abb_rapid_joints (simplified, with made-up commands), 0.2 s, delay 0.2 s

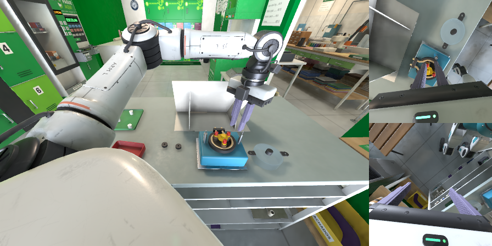R joints -27 125 50 99 -56 100 -145, 397 -333 1139, 0 0 -100, 0 100 0, 128. L joints 115 34 -108 83 -69 89 37, 519 198 1022, 1 0 -100, -14 -99 0, 26. Torso joints 343. Base. Head 48 39. Camera 127 64 1323, 52 58 -63, 74 -67 0
T_ROB_R: MoveAbsJ [-26.7,124.9,49.5,99.1,-56.0,100.4,-145.2], v10, fine, tool0;
T_ROB_R: g_MoveTo 128.0;
T_ROB_L: MoveAbsJ [115.4,34.2,-108.1,83.4,-69.4,88.9,37.4], v10, fine, tool0;
T_ROB_L: g_MoveTo 25.5;
Set_torso [343.1];
Set_base [0.0,0.0,0.0];
Set_head [47.9,38.9];

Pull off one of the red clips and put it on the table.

T_ROB_R: MoveAbsJ [-26.6,124.9,49.5,99.2,-56.0,100.4,-145.1], v10, fine, tool0;
T_ROB_L: MoveAbsJ [114.5,38.0,-109.2,87.6,-70.9,87.5,37.7], v100, fine, tool0;
Set_base [0.0,-0.1,0.0];
